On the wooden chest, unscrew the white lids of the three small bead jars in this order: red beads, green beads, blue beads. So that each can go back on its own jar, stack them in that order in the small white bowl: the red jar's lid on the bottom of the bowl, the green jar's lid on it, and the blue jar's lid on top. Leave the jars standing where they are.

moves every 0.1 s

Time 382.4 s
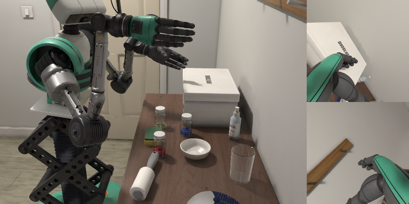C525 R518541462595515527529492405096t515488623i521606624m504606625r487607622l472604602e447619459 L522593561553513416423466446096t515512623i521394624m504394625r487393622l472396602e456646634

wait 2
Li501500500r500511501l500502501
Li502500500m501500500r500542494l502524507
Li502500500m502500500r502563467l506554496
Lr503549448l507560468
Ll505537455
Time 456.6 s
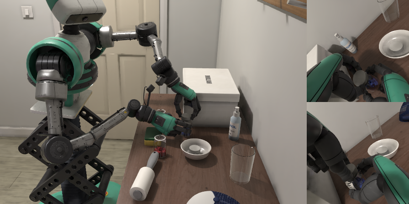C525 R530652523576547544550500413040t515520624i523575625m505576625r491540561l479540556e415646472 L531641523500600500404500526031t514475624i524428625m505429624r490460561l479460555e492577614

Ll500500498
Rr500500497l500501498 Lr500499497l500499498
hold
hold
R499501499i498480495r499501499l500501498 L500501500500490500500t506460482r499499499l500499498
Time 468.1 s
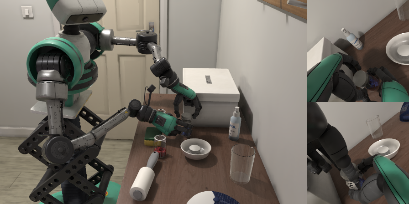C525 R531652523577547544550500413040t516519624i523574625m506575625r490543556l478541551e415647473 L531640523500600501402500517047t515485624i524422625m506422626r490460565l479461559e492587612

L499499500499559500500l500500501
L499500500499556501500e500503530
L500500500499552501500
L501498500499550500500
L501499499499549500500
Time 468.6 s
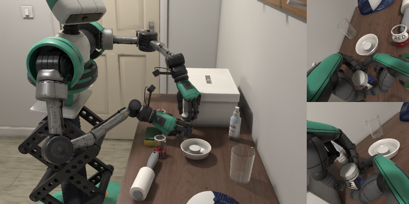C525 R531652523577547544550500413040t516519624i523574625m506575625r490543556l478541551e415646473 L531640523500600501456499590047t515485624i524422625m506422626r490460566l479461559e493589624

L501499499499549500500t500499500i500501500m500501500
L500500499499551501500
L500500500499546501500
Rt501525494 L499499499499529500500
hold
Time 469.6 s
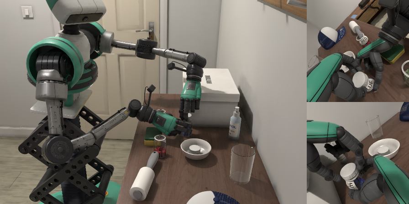C525 R531652523577547544550500413040t516519624i523574625m506575625r490543556l478541551e415646473 L531640523500600500531500595037t515480624i524428625m506427626r490460566l479461559e491595611

Lt500496500i500503500m500501500
Lt501490498i500504499m500506498r500500499l500500499
Lt502476493i499510497m500512495r500500497l500500498
Lt503468489i498515496m499517494l501500497
L500500500500494500500t501478494i498510498m500512496r500500497l501499497e502497506
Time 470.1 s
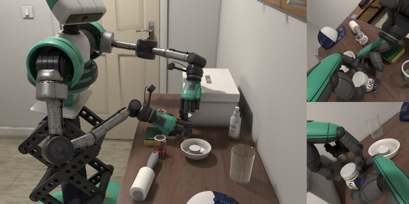C525 R531652523577547544550500413040t516519624i523574625m506575625r490543556l478541551e415646473 L531640523500600500531500595032t516476624i524430625m506429625r490460563l479461557e491595611

Rt500525494i500490498 L500499500500476500500t500485496i499507498m500510497r500500497
L501499501500459500500t500491498i499504499m500507498r500500497l501499498
L500499501499452500500m500506498r500500497l500500498e503484533
L500499501499452500500l500500498
L500500500500452500500t502485497i499506499m500509498r500499497l500500498e500488512
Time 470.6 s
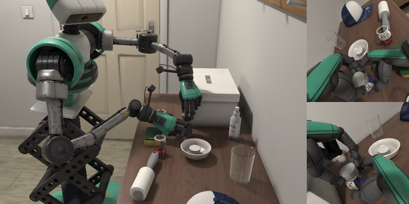C525 R531652523576547544550500414040t515519624i524574625m506575625r490543556l478541551e415646473 L531640523500600500470500595033t515477624i523430625m506428625r490460559l479460554e493589624

L500500500500450500500t502481495i499509498m499511496l500499498e500505499
L500499500500447500500t502480495
L501499500500444500500t501482495r500499499l500499499
L501499500500441500500m500511497l500499499
L501499500500440500500r500499499
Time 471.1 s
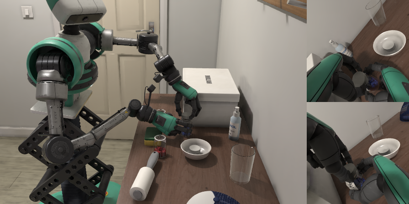C525 R531652523576547544550500414040t514519624i524573625m507575625r490543556l478541551e416647473 L531640523500600500406500534032t516477624i524430625m506429625r490458557l478459551e493590617

Rt502524494i498491498m500487496 L500499500500439500500e492496446
L500499499501439500500e486494441
L499498499501443500500
Rt503526493 L498500500501463500500
hold
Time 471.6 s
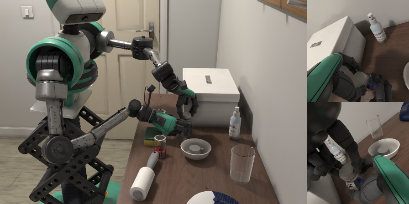C525 R531652523577547544550500413040t514519624i524573625m507575625r490543556l478541551e415646473 L531639523500600500417500445032t516477624i524430625m506429625r490458556l478458551e487589591

hold
L500500501500500500500
hold
hold
hold
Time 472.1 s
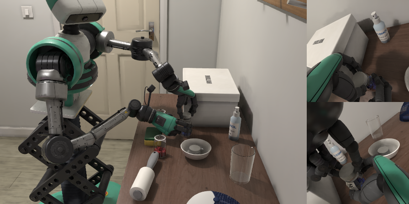C525 R531652523577547544550500413040t514519624i524573625m507575625r490543556l478541551e415646473 L531639523501600500418501442032t516477624i524430625m506429625r490458556l478458551e486589591

hold
hold
Lt499482495i499508498m500509497r499499499
L500498500
Rt504526493i499490498m499486496 L500491500500504500500
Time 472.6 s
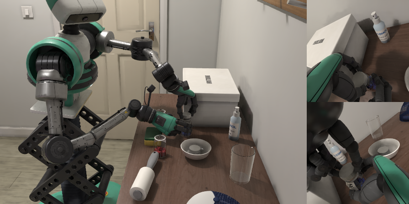C525 R531652523577547544550500413040t514519624i524573625m507575625r490543556l478541551e415646473 L531639523501600500418501442032t516477624i524430625m506429625r490457556l478458551e486589590

L500483500500508499500
L500480498500513498500
Rt501518497i499493499m499490498 L500483494500517497500t501488497i499504499m500507498e506488512
Rt500505500i500498500m500497500 L502487487500520497500e503489509
Rt500499500i500501500m501500500 L503492483500520497500i499505499
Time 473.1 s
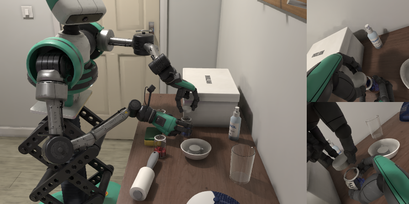C525 R531652523577547544550500413041t516518624i524574625m506575625r490543556l478541551e415647473 L532632521504600500408504462033t514477624i524430625m506429625r490457556l478458551e488584595

Rt500499500m500501500 L504493480499520497500t501486497m500508498
Rt500499500i500502500m500502500 L504496480499520498500t502481496i499508499m499510497
Rt500498500i500502500m500502500 L506495480500520498500t502478494i499510498m499512496
R499499500t499494500i500506500m500506500r500499502l500499501 L506496480500520498500t502476493i499511497m499513495
R496497498t499493500i500507500m500507500r500498504l500499503 L506497480500520498500t502478494i499510497m500513496
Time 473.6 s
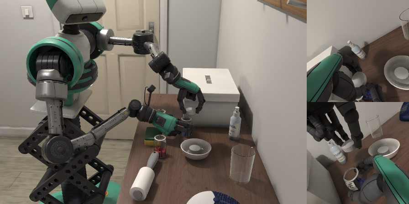C525 R531652523576547544550500413049t516514625i524578625m507579626r490543556l478541551e415646473 L534629510507600498400507496032t515477624i524431625m505429625r490457556l478458551e488583595

R492494495t499495500m500504500r500497505l500499503 L505499480499520498500t502479495i499509498m500512497
R488492493t500498500r500499506l501499505 L504501481499520498500t502480495i499508498m500511497
R484491491t500498500i500503500m499502500r500499504 L503502481500520499500t502481496i499507499m500510497e500501499
R480489490499500501500t500497500i500503500m499503500r500500504l500500503e488490483 L503504481500520499500t501484496i499506499m500509497e499501498
R478489490499500502500l500500502e487487482 L503507481500520499500t501486497i499505499m501508497
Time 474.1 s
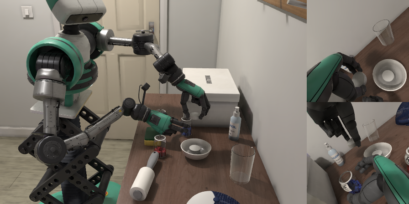C525 R525649520577547544550500413060t515509625i524585626m506585625r490540563l479540557e410643468 L536629502508600496404509527032t515477624i524430625m505429625r490457556l478458551e488584594

R479489492499500502500r500500502l500500502e488487485 L502509482500520499500t500488497m501507498
R483493494499500502500 L500511483500520500500t500489498i499505499
R490497497 L499513483500519500500i499504499m500507498
R496498499 L499516484500519500500
L499517484501520500500t501488497
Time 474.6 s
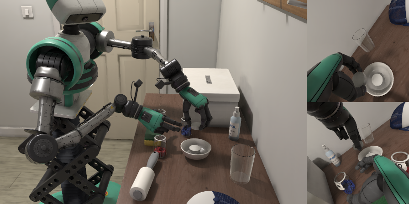C525 R517645516575550543550500413064t515507625i524586625m506586625r490540566l479540559e406639463 L537635492507600494419509557033t515478624i524430625m507428625r490457556l478458551e486588590

L498518486501520501500
L497519488501520501500
L498519492501518500500t501485496i499506498m500509497
L500512496500511500500t501483496i499508498m499510497
Lt501481495
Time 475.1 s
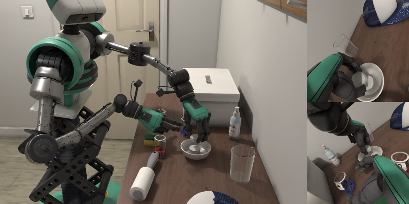C525 R517645516575550543550500413064t515507625i524586625m506586625r490540566l479540559e406639463 L536644486504600495442507581032t515477624i524430625m506429625r490457556l478458551e483594585

L500500501500501500500t501483496
Lt501486497i499506499m500508497
hold
Lt501487497
L499504499m501508498
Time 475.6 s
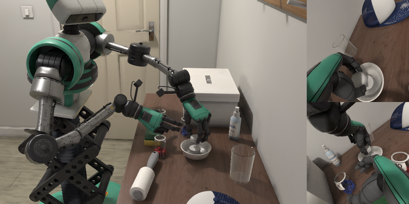C525 R517645516575550543550500413064t515507625i524586625m506586625r490540566l479540559e406639463 L536644487504600495443507582032t515477624i524430625m506429625r490457556l478458551e483594585

L498511497
L497516497
L498515499
L499511500
L500508500i499505499m500507498
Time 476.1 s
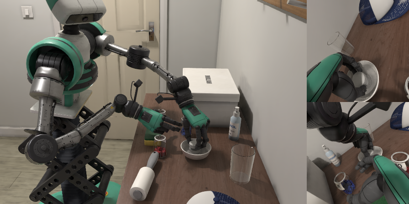C525 R517645516575550543550500413064t515507625i524586625m506586625r490540566l479540559e406639463 L535651486504600495443507582033t515477624i524430625m507429625r490457556l478458551e482597584

L500504500t500494499i499502500m500504499
L500502500t500501500i500499500m500500501
L500500500m500499500
Lt500501500i500499500m500498500
Lt500502500i500498500m500498499
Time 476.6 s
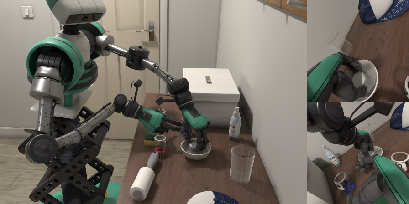C525 R517645516575550543550500413064t515507625i524586625m506586625r490540566l479540559e406639463 L535652486504600495443507582036t515479624i524429625m507427626r490457556l478458551e481598584

Lt500503500i500497500m500497500
Li500497500m500497500r500500501
Lt500502500i500497500r500501502l500501501
Lr500502506l501502505
Lr500501504l500501504
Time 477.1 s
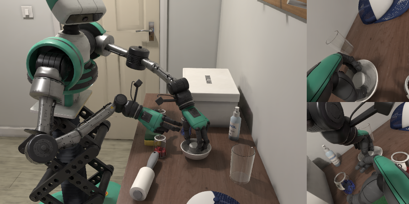C525 R517645516575550543550500413064t515507625i524586625m506586625r490540566l479540559e406639463 L535652486504600495443507582043t515482624i524424625m507423626r490459558l478460553e481598584

Li500499500l501502504
Lr501502503l501501504
Lr501502504
Lr500501503
Ll500500501
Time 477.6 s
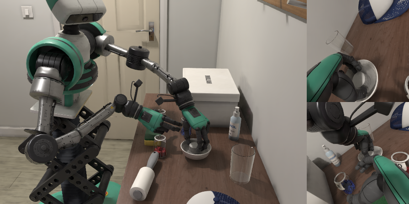C525 R517645516575550543550500413064t515507625i524586625m506586625r490540566l479540559e406639463 L535652486504600495443507582044t515482624i524424625m507423626r490461564l479461559e481598584

L500498500r500499501l500500501
L500490500499500500500r500499501
L501480501498500499500t500504500i500497500m500497499r500499501
L505469504495501498500t500506500i500494500m500494499e511488516
R501496500 L510462507492502498500m500495500e514487522
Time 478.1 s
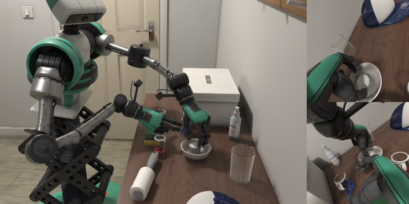C525 R517645516575550543550500413064t515507625i524586625m506586625r490540566l479540559e406639463 L536645486505599491443510582050t515486624i524421625m507420625r490460566l479461560e483595587

R505482499 L516458510491502497500e513483524
R509469496500498501500 L520459513491502497500e512483523
R513465489499493502500 L522459518491502496500e511483526
R512470480499487504500 L518463523492502497500e511487531
R506472469499486503500 L504465528493502496500e512489542
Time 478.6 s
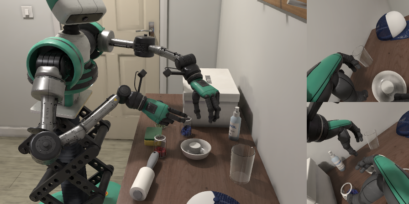C525 R522633512570552549557501418064t515507625i524586625m506586625r490540566l479540559e412633456 L545625493510597476447526581055t515488624i524418625m507417625r490460566l479461560e490587600

R497473461500487501500 L488471532494502496500e511491552
R491469461502489498500e465445470 L474475532495502495500
R489466466503492496500 L467479530497502495500
R490467470502495495500 L467482525498502496500
R493473474501498496500 L473486520499502497500
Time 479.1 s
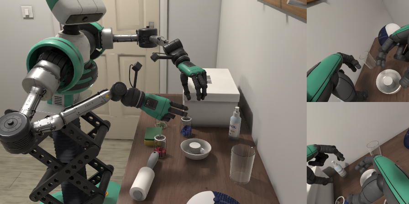C525 R518619497562550561570501428064t515507625i524586625m506586625r490540566l479540559e397613445 L536613506517593469452536580056t515488624i524418625m507417625r490460566l479461560e493583624

R496484483501500497500 L484493511500501498500
R499494493 L494498504
hold
hold
hold
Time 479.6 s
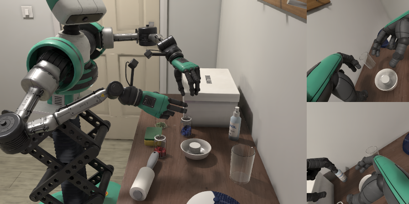C525 R517614491563547562571500429064t515507625i524586625m506586625r490540566l479540559e394614446 L531611510519593468454537580056t515488624i524418625m507417625r490460566l479461560e493583628

hold
hold
hold
hold
hold
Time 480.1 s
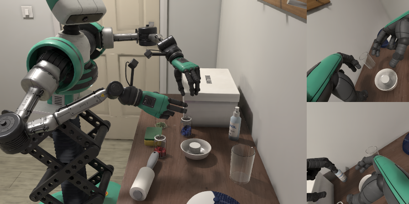C525 R517614491563547562570500429064t515507625i524586625m506586625r490540566l479540559e394614446 L531611510519593468454537581056t515488624i524418625m507417625r490460566l479461560e493583628

hold
hold
hold
hold
hold
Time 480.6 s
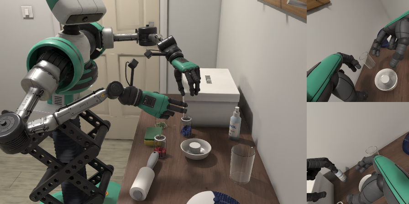C525 R517614491563547562570500429064t515507625i524586625m506586625r490540566l479540559e394614446 L531611510519593468454537581056t515488624i524418625m507417625r490460566l479461560e493583628

hold
hold
hold
hold
hold
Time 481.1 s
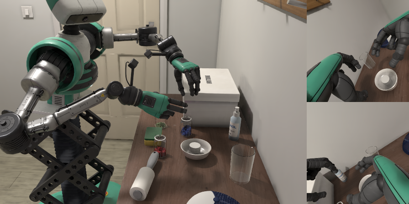C525 R517614491563547562570500429064t515507625i524586625m506586625r490540566l479540559e394614446 L531611510519593468454537581056t515488624i524418625m507417625r490460566l479461560e493583628

done
